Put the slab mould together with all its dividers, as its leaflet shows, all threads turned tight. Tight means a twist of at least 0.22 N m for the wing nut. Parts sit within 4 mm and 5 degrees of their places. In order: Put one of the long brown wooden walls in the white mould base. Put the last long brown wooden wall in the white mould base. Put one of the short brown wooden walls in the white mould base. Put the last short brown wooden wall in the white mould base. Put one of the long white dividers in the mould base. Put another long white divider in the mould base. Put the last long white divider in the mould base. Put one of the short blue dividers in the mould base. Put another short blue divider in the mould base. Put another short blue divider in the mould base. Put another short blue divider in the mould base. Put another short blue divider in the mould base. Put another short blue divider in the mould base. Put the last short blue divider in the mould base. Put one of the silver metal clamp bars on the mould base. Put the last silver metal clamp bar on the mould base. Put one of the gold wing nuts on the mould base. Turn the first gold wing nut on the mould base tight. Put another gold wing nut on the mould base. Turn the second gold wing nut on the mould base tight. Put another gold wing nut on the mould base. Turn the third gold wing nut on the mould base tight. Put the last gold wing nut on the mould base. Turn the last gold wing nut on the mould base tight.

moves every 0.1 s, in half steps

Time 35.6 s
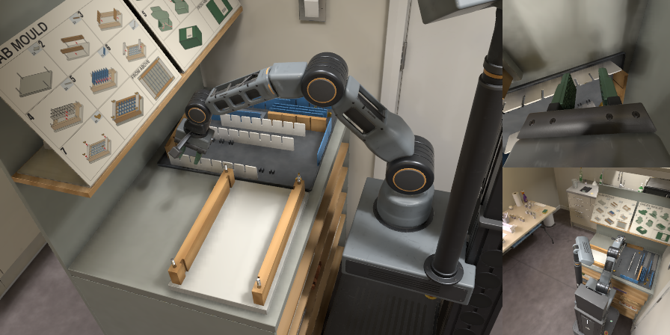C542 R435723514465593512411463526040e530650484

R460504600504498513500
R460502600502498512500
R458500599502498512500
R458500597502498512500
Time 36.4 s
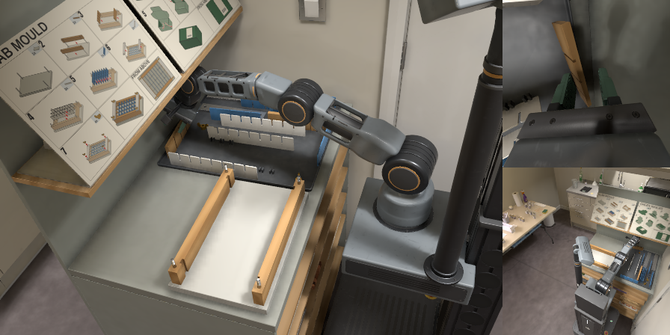C542 R419724553451586514417449522040e517680505

R495500509
hold
hold
hold
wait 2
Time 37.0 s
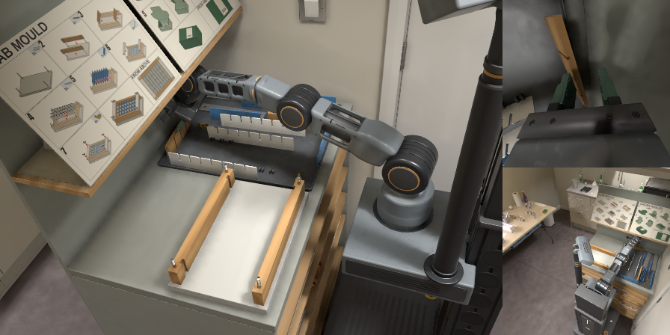C542 R418724555450585514417448521040e516682506

R500506500
R502512500
R502522502
R500530502
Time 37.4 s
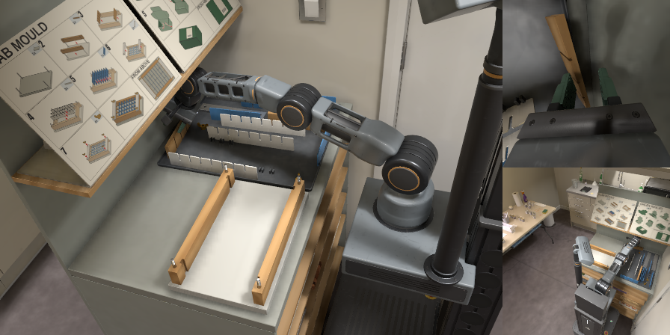C542 R418726555450585514417448521040e517682506

R500536500
R500534500
R500528500
R502522500
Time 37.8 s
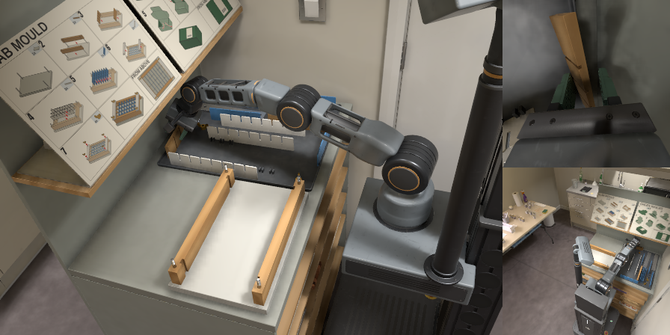C542 R418734556450585514417448521040e516683506

R513514496
R525506493
R525502493
R517502496
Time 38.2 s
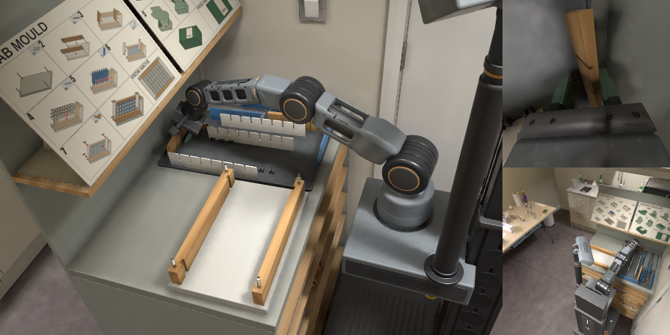C542 R422736554450585514417448521040e519676505

R508502499
hold
hold
R500500500500500500460
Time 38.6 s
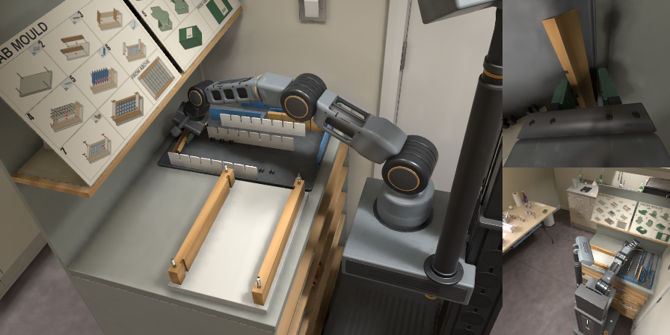C542 R423736554450585514417448521040e520674505

hold
hold
hold
hold
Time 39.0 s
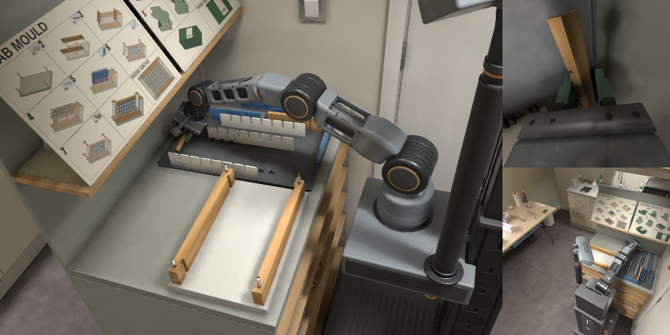C542 R423736554450585514417448521026e520674505

hold
hold
hold
hold
hold
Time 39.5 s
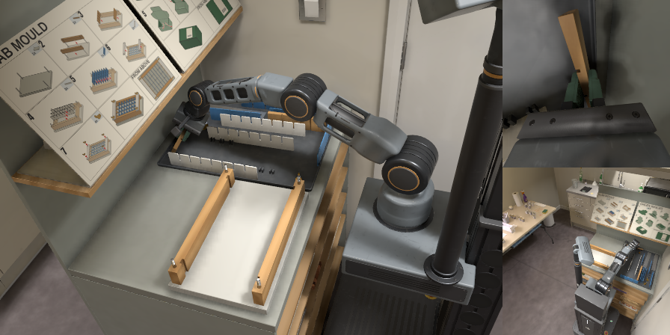C542 R423736554450585514417448521012e520674505

R509472495500498498500
R522444487503494496500
R546432474507484493500
R568440461512474487500
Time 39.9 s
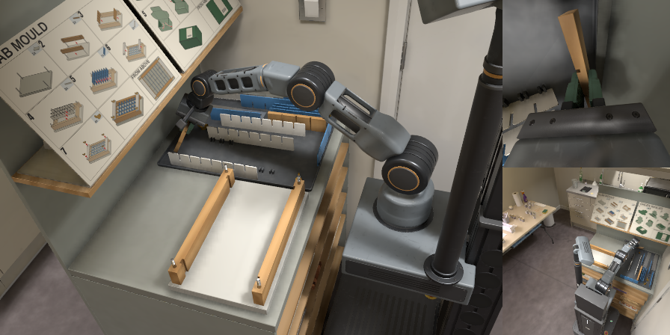C542 R430725550452587513414451512012e524665502

R585450453514470486500
R592464448512466484500
R592474446513464482500
R591476442513464482500
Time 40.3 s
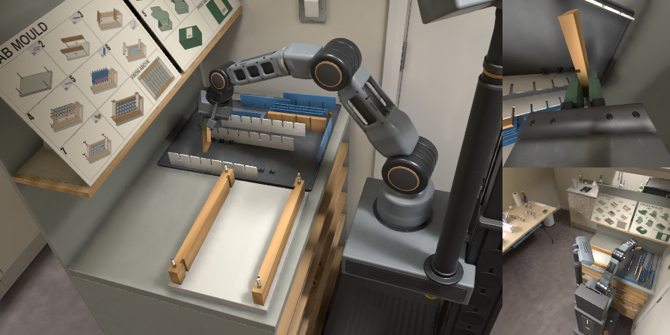C542 R450717539460591511409461485012e538646494

R582476430510464483500
R571478421510464483500
R559478409508466483500
R548478402508466483500
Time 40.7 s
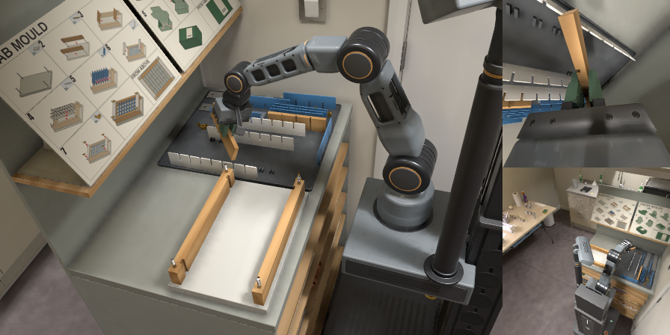C542 R465712521468594508413474459012e551636483

R534482398506468485500
R525484394504470486500
R517484393504474488500
R510484394504476488500
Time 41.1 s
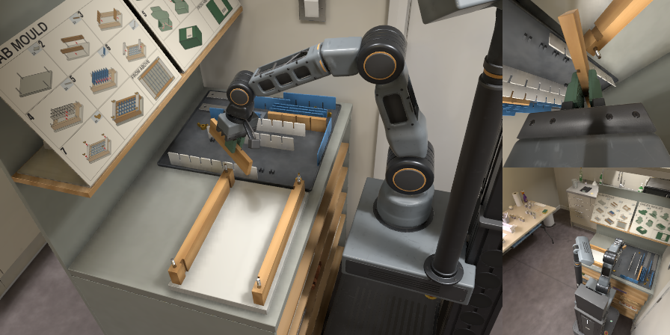C542 R469708501475597507420483442012e559632475

R505484392504474488500
R501486391502476488500
R497486391502478488500
R493486392501480490500
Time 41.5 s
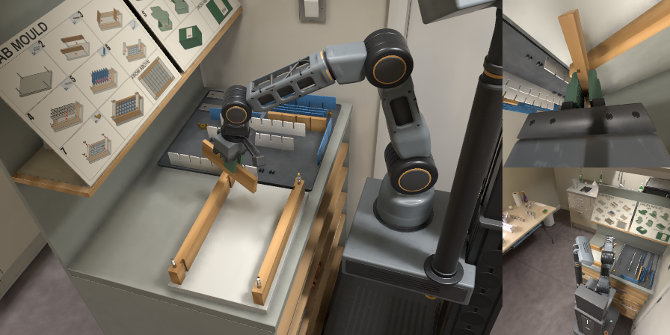C542 R470705474483598505432492427012e560631470

R489486389499480492500
R489488391499480492500
R488488393499480490500
R489488391499480490500
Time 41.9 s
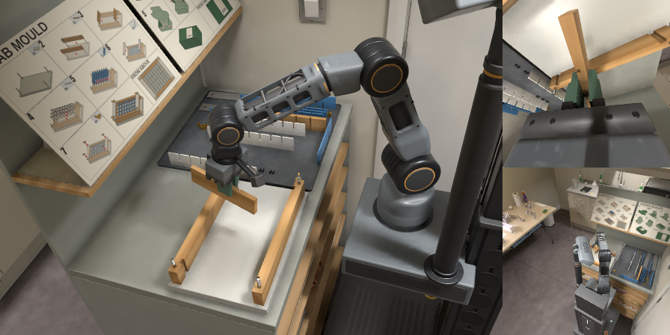C542 R468702454489599504442497418012e556633464

R489490391499480492500
R490492394499480492500
R490500394499480492500
R488512395497480492500
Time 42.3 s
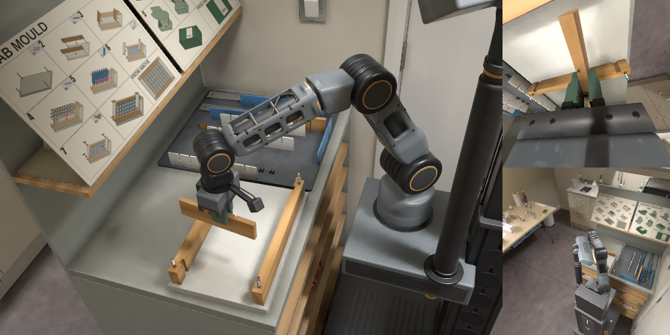C542 R465701427496600502457500410012e548637456

R489534402497482492500
R491554418499484494500
R495562449499490496500
R497558477
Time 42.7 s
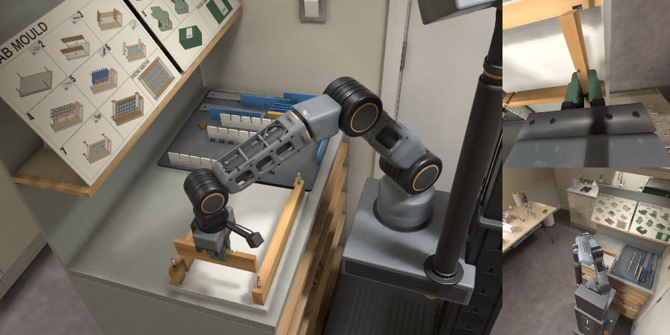C542 R464713412500600502466502406012e539644448

R499534494
hold
hold
hold
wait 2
